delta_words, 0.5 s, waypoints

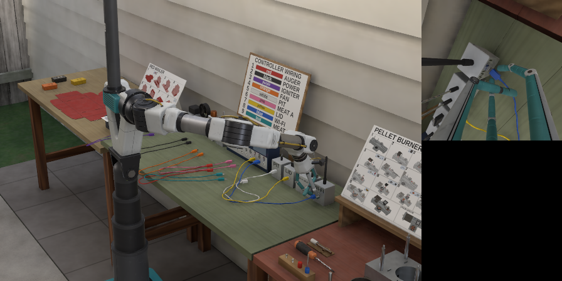R 431 1276 2396, 39 90 20, -73 43 -53, 52, tips 0 54 154, 19 11 200, -19 11 200. Base. Camera 1330, 0 40 92, 100 0 0

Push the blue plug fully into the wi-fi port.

R left 21 down 8 near 11 tipaway 2 cw 1 tipleft 2 open 1t500500500i500500500m500500500
